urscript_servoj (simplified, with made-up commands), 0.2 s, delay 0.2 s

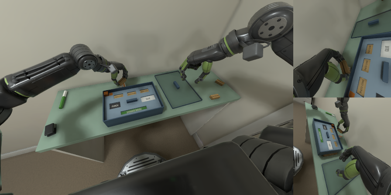R joints 126 87 -97 127 110 -75 -1, 342 -277 1001, 0 -1 -100, 70 71 -1, 35, tips 15 22 125, 24 72 125, 7 72 125, -10 40 66, -21 39 59. L joints 87 30 -81 99 72 -60 27, 524 4 903, 4 -5 -100, -70 71 -7, 45, tips 15 -16 125, 23 -76 125, 6 -76 125, -10 -43 56, -22 -42 50. Torso joints 306. Base. Head -15 52. Camera 94 -22 1268, 59 -16 -79, -27 -96 0
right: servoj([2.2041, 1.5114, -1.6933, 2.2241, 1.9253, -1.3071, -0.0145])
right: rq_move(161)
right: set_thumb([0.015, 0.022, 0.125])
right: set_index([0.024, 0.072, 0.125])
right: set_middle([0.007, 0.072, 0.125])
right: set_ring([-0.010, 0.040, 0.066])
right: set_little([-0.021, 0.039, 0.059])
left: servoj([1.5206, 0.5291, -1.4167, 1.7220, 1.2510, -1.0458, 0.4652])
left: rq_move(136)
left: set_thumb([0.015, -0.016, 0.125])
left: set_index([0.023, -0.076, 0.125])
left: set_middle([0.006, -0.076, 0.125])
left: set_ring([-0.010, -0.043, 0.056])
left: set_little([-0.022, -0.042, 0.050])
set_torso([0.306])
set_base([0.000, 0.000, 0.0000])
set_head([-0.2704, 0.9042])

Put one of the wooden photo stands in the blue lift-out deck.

right: servoj([2.1978, 1.5166, -1.6990, 2.2293, 1.9182, -1.2991, -0.0178])
right: rq_move(162)
right: set_thumb([0.014, 0.021, 0.125])
left: servoj([1.4705, 0.6047, -1.3598, 1.7300, 1.4993, -1.0169, 0.0309])
left: rq_move(175)
left: set_thumb([0.016, -0.036, 0.121])
left: set_index([0.023, -0.066, 0.124])
left: set_middle([0.006, -0.066, 0.123])
left: set_little([-0.021, -0.041, 0.051])
set_torso([0.309])
set_base([0.000, 0.000, -0.0001])
